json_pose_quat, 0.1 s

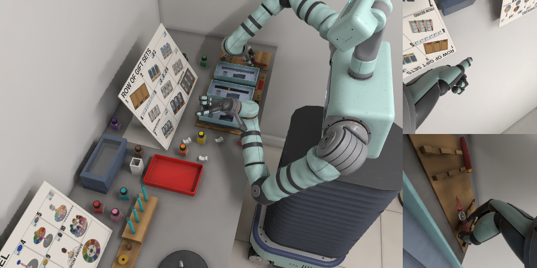R 390 -432 17, -55 -1 -84, 1 -100 0, 13, tips 13 21 104, 13 58 105, 5 36 63. L 469 100 301, 18 42 89, -97 -5 22, 0, tips 54 -80 67, 19 -41 57, 4 -41 60. Base. Camera 274 865 1142, 16 -59 -79, -96 -27 0
{"right": {"position": [0.390, -0.432, 0.017], "rotation": [0.003, 0.959, 0.002, -0.285], "gripper": 0.013, "thumb": [0.013, 0.021, 0.104], "index": [0.013, 0.058, 0.105], "middle": [0.005, 0.036, 0.063]}, "left": {"position": [0.469, 0.100, 0.301], "rotation": [0.653, -0.076, 0.220, 0.721], "gripper": 0.000, "thumb": [0.054, -0.080, 0.067], "index": [0.019, -0.041, 0.057], "middle": [0.004, -0.041, 0.060]}, "base": [0.000, 0.000, 0.000]}

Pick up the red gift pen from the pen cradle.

{"right": {"position": [0.389, -0.433, 0.017], "rotation": [0.002, 0.959, 0.002, -0.284], "thumb": [0.013, 0.022, 0.104], "middle": [0.005, 0.036, 0.062]}}
